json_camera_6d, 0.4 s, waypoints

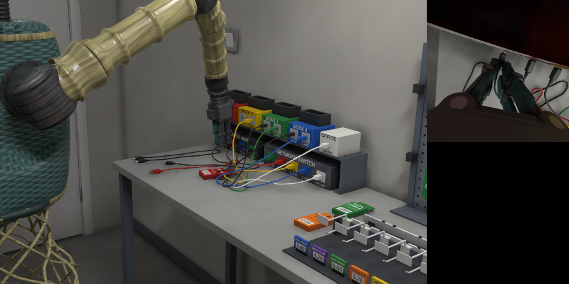R 37 -7 2084, 11 93 34, 56 22 -80, 11. Base. Camera 1413, 0 -96 -27
{"arm": {"position": [0.037, -0.007, 2.084], "rotation": [0.819, -0.283, 0.499, 0.563, 0.223, -0.796], "gripper": 0.011}, "base": [0.000, 0.000, 0.000]}

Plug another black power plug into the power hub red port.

{"arm": {"position": [0.048, -0.008, 2.092], "rotation": [0.817, -0.291, 0.498, 0.564, 0.226, -0.794], "gripper": 0.000}, "base": [0.000, 0.000, 0.000]}
